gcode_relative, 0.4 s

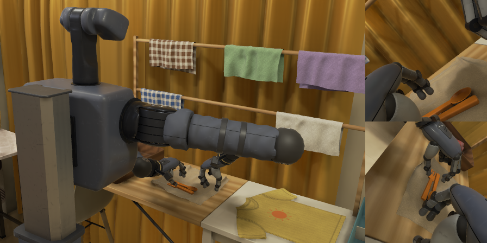R 422 -251 82, 14 -4 -99, 25 97 0, 31, tips 15 24 124, 24 70 125, 6 70 125, -10 40 66, -21 39 59. L 472 -89 52, 54 -11 -83, -82 17 -55, 32, tips 15 -22 125, 24 -69 126, 7 -70 125, -10 -40 66, -21 -39 60. Base. Camera -715 -689 680, 86 43 -28, 46 -89 4

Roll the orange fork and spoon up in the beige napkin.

T1 G91 G1 X0.0 Y0.0 Z0.0 A0.0 B0.0 C0.0 S31.4
T2 G91 G1 X-1.5 Y0.9 Z4.5 A0.1 B0.2 C-0.7 S30.9
T2 M100 (index) 0.0 -1.1 0.0
